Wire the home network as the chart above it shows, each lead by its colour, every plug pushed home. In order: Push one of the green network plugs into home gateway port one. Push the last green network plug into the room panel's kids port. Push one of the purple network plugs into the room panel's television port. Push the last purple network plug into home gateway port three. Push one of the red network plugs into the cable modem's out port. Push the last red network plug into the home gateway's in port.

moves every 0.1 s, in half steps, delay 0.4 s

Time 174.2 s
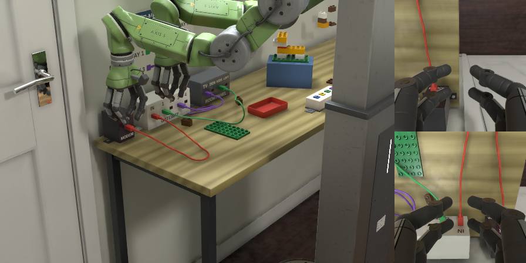C526 R480664653500600500435500424020t518482647i518518646m482518647r482482647e557605660 L451668623500600500432500427024t518520646i518480646m482480646r482520647e522614595

hold
hold
hold
hold
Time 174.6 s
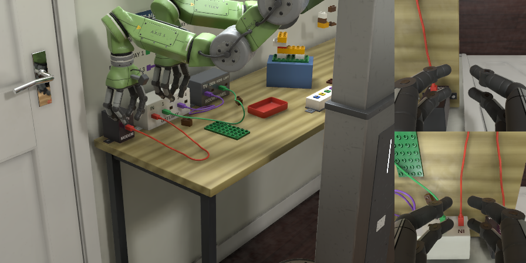C526 R480664654500600499435500424020t518482647i518518646m482518647r482482647e557606660 L450668623500600500432500427024t518520646i518480646m482480646r482520647e522614595

hold
hold
hold
hold
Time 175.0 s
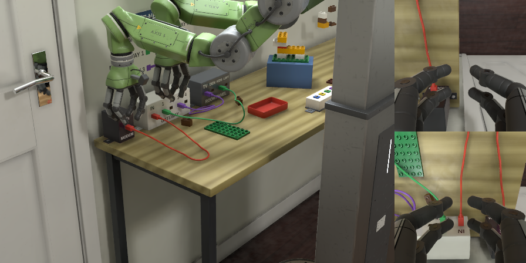C526 R480664654500600500435500424020t518482647i518518646m482518647r482482647e557606660 L450668623500600500432500427024t518520646i518480646m482480646r482520647e522614595

done
